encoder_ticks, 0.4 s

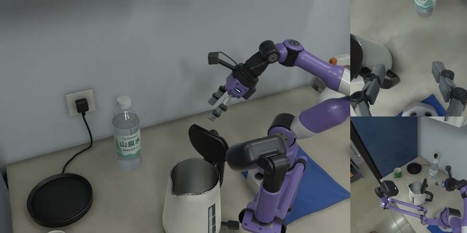R joints 7 -50 130 -36 62 -164, 189 66 272, 55 21 -81, 28 -96 -6, 65. Camera 3 816 846, 28 -74 -62, -93 -36 1
2126,1480,3528,1634,2757,181,65

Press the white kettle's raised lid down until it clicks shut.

2113,1527,3461,1460,2792,336,5
